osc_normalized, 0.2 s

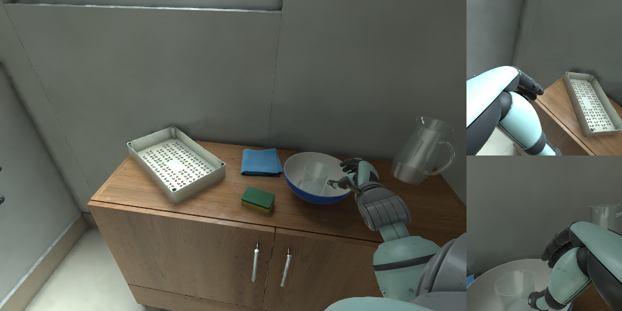R 370 -587 146, 73 -16 -67, 13 -92 37, 49, tips 15 17 125, 21 83 126, 4 79 126, -13 80 122. L 558 93 330, 1 -76 -65, -97 -16 17, 96, tips 15 12 123, 21 -106 124, 4 -106 125, -13 -107 122. Camera 120 -50 590, 66 -47 -59, -58 -82 1

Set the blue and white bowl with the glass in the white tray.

[-0.038, 0.026, -0.011, -0.163, 0.041, 0.121, 0.21, 0.000, 0.011, 0.000, 0.000, -0.034, 0.001, 0.000, -0.007, 0.000, 0.000, -0.007, 0.000, 0.000, 0.000, 0.000, 0.000, 0.000, 0.000, -1.00, 0.000, 0.000, 0.000, 0.000, 0.000, 0.000, 0.000, 0.000, 0.000, 0.000, 0.000, 0.000]
